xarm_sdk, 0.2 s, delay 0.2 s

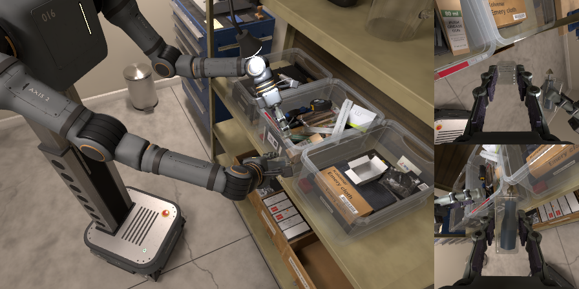R 686 44 261, 28 81 -52, 38 -59 -71, 34. L 686 192 258, 59 -36 -73, 31 -73 61, 31. Camera 713 -482 907, -25 62 -75, 93 36 -1
right.set_servo_cartesian([686.3, 43.8, 261.1, -126.1, -28.3, -0.3])
right.set_gripper_position(269)
left.set_servo_cartesian([686.2, 192.3, 257.5, 140.2, -18.8, 37.6])
left.set_gripper_position(249)

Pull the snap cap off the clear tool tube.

right.set_servo_cartesian([687.3, 43.5, 260.9, -126.0, -28.3, -0.3])
right.set_gripper_position(0)
left.set_servo_cartesian([571.1, 278.2, 219.0, 153.8, -13.1, 36.6])
left.set_gripper_position(10)
